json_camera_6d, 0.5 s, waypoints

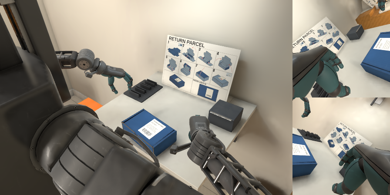R 176 135 756, 14 48 87, 11 -88 46, 52, tips 15 14 124, 21 80 125, 4 81 126, -13 81 122. L -115 -40 1004, 24 77 59, -95 31 -1, 51, tips 15 -14 124, 21 -80 125, 4 -80 126, -13 -80 122. Base. Camera 1525, -8 -81 -58
{"right": {"position": [0.176, 0.135, 0.756], "rotation": [-0.985, -0.029, 0.172, 0.107, -0.879, 0.464], "gripper": 0.052, "thumb": [0.015, 0.014, 0.124], "index": [0.021, 0.080, 0.125], "middle": [0.004, 0.081, 0.126], "ring": [-0.013, 0.081, 0.122]}, "left": {"position": [-0.115, -0.040, 1.004], "rotation": [0.186, 0.562, -0.806, -0.952, 0.306, -0.006], "gripper": 0.051, "thumb": [0.015, -0.014, 0.124], "index": [0.021, -0.080, 0.125], "middle": [0.004, -0.080, 0.126], "ring": [-0.013, -0.080, 0.122]}, "base": [0.000, 0.000, 0.000]}

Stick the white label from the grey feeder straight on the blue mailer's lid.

{"done": true}
